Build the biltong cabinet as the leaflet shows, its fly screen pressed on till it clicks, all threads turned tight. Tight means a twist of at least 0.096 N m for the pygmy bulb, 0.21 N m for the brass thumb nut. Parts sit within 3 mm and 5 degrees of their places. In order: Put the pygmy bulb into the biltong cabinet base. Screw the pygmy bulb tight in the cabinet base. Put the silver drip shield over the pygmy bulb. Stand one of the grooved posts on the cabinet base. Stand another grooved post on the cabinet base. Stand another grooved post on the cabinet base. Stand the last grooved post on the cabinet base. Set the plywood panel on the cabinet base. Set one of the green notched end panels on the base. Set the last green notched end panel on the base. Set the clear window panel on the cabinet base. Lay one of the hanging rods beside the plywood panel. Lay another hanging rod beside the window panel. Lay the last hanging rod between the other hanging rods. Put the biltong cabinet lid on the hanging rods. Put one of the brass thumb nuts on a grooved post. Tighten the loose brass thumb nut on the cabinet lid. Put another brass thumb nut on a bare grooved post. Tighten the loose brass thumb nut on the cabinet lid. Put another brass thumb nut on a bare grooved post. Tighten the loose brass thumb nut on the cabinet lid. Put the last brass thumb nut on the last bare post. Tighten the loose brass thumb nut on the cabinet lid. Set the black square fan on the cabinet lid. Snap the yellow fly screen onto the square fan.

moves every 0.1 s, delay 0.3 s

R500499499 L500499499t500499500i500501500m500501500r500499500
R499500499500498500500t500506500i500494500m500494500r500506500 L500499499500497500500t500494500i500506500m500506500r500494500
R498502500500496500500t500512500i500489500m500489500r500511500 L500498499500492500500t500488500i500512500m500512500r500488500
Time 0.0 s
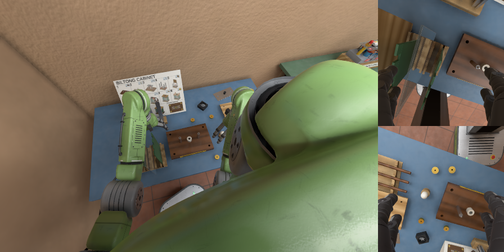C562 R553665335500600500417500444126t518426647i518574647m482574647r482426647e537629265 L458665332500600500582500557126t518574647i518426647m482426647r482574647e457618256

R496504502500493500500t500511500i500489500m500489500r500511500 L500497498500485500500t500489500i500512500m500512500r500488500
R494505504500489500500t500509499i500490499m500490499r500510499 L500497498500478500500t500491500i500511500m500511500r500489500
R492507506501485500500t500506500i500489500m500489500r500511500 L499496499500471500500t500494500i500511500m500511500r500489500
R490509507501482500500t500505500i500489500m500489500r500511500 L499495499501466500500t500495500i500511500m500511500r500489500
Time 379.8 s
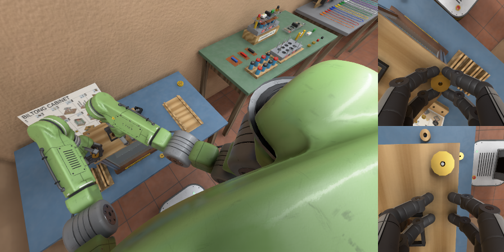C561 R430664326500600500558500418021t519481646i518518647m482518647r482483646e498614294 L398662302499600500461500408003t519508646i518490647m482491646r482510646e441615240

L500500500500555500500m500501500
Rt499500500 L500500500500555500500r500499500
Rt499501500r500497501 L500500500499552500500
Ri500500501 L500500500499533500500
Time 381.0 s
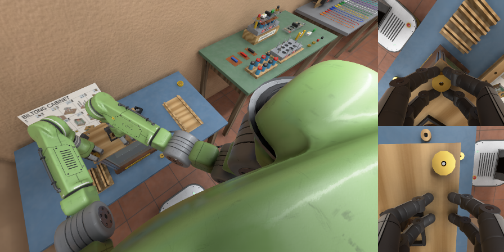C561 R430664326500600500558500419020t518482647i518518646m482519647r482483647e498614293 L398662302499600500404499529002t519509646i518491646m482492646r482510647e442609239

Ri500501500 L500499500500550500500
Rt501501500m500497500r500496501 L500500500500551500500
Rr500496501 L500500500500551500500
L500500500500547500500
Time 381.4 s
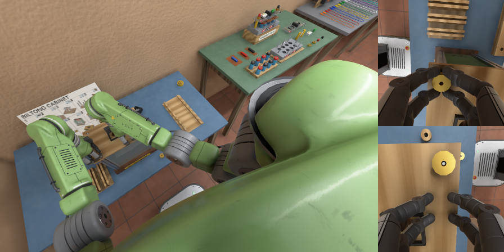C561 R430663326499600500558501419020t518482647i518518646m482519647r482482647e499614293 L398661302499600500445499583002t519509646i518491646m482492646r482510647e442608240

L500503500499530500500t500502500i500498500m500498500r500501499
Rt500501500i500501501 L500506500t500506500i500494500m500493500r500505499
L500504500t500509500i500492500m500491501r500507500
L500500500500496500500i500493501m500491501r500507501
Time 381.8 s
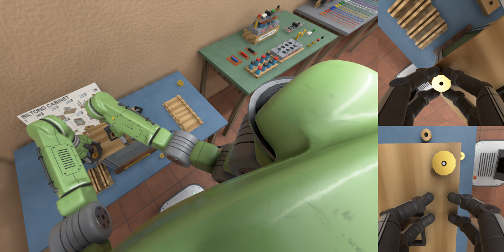C561 R430663326499600500558501419020t519482647i518518646m482519646r482482646e499614293 L398662302500600500510500599002t519509646i518491646m482492646r482510647e442605239

Rm500497500 L500498500501478500500t500505500i500496500m500495500
L500499500501458500500t500501500i500498500m500498500r500502500
L500500500500449500500
Rm500496500 L500500501500447500500
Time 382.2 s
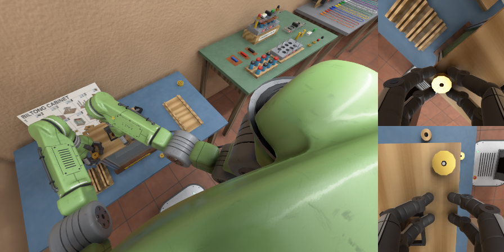C561 R430663326499600500558501419020t519482647i518518646m482519646r482482646e499614293 L398662302500600500509500600018t519518646i518483647m482483647r482517647e442605240

L500500501500446500500
L500500500500447500500
L500500500500447500500
Rr500497501 L499501500500446500500
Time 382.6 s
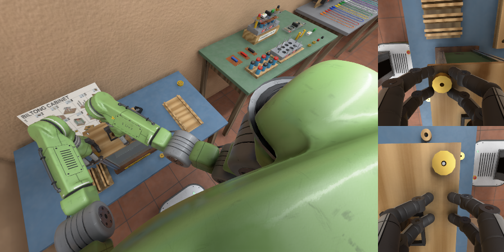C561 R430663326499600500558501419020t519482647i518518646m482518646r482482646e499614294 L398662302500600500439499580020t519518646i518482646m482482647r482518646e442609240

Ri500502501 L499500501500447500500
L500500500500447500500
L500500501501447500500
Rt500502499 L500501500501446500500
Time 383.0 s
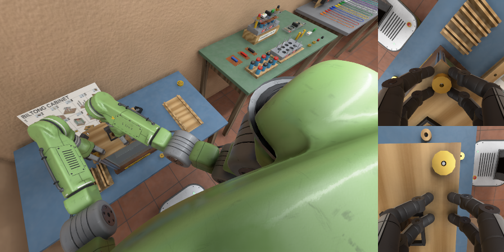C561 R430663326499600500558501419020t519482647i518517646m482518646r482481646e499614294 L398662302499600500401499513020t519518646i518482646m482482647r482518646e442613240

Rr500498501 L500500500500446500500
Rm500496501 L500500500500447499500
Rt500500501i500503502 L500500500500447499500
Rt500499501 L499500500500447500500
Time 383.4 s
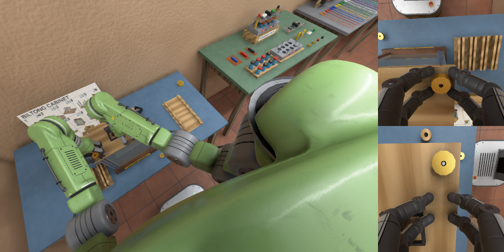C561 R430663326499600500558500419019t519483646i518517646m482518646r482481646e499614293 L398662302499600500421500439020t519518646i518482646m482482647r482518646e441618241

L499501501500447500500
L500501501500447500500
Rt500498500i500504501r500499501 L500500500500447500500e500502500
Ri500505501m500498500r500500501 L500500500500447500500
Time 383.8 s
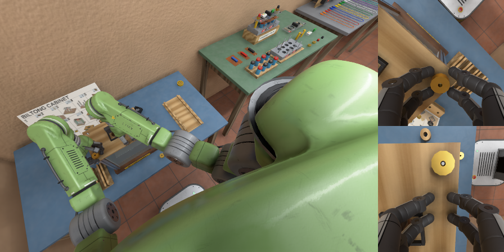C561 R430663326499600499558500419018t519483647i518517646m482517647r482481647e499614294 L398662302499600500487500401020t519518646i518482646m482482647r482518646e441621242

L500500500501447500500e500500500
Ri500505502 L499501500501447500500
L499500500500446500500
L500500501500450500500t500498500i500503500m500503500r500498500
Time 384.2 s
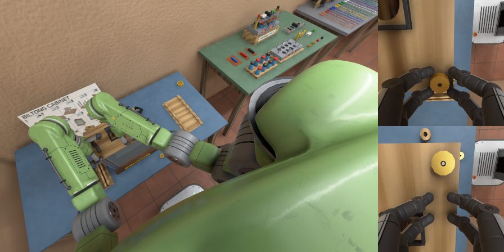C561 R430664326499600499558500419019t519482646i518517646m482518647r482481647e499614294 L398663302500600500560500420020t519518646i518482646m482482647r482518646e440624242

Ri500505502r500500501 L500501501500469500500t500496500i500505500m500505500r500495500
L500502500500488500500m500505500
Rt500501500 L500502500t500496500i500505500m500505500r500495500
L500502500t500496500i500504500m500505500r500495500
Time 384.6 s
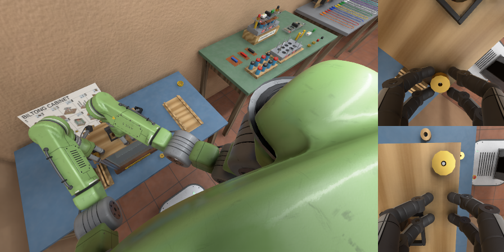C561 R430664326499600500558500419020t519481646i518518646m482518647r482482647e499614294 L398663302500600500598500481018t519517646i518483647m482483647r482517646e440626243

L500503500500501500500t500496500m500503500
L500504500t500497499i500506498m500506498r500495498
Lt500492497i500513495m500513495r500488495
Ri500505502 Lt500488495i500520491m500520491r500481491
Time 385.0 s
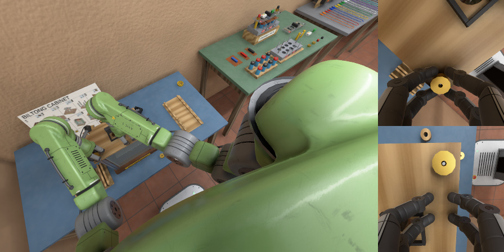C561 R430664326499600500558500419020t519482646i518518647m482518647r482482647e499614294 L398664302499600500599501486008t519512646i518488647m482489647r482511647e440627243

Lt500489495i500518491m500518491
Lm500516492
L501502499500502500500t499495498i500510495m500510495r500489495
L501502499500518500500t499497499i500508497m500508497r500491497
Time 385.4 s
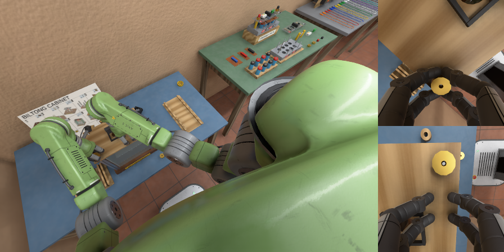C561 R430664326499600500558500419020t519482646i518518647m482518647r482482647e499614294 L398664302499600500599501486000t519506644i518494645m482494645r482506645e440628243

Ri500505502 L501502500500539500500t499500501i500504499m500504499r500496499
Rm500496499 L501502500499551499500t499501501i500502500m500501500r500498500
L501503499499554500500t499504502i500498501m500497501r500502501e502490497
L501503499499554500500t499503501
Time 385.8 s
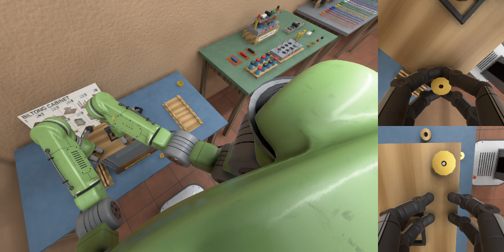C561 R430664326499600500558500419020t519482646i518518647m482519647r482482647e499614294 L398664302499600501595501469000t519506644i518493645m482495645r482506645e440628243

Ri500505502m500500501 L501503499499555500500
Rm500502501 L500503499499555500500
Rm500503500 L500503499499555500500
Rr500498501 L501503499499555500500
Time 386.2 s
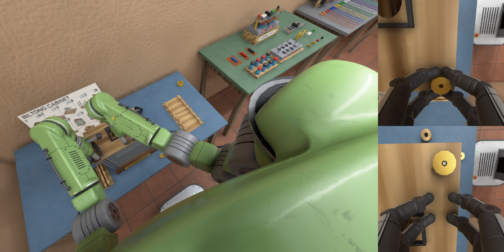C561 R430664326499600500558500418020t519482646i518519646m482515646r482483647e499614294 L398664302499600500546501411000t519507646i518491646m482493646r482508646e441624242

Ri500504502m500504500 L501503499499555500500
Rt500499500m500502500 L500503499499554500500
Rm500501501r500497501 L500503499499554500500
L500503499499555500500i500501500e502490497
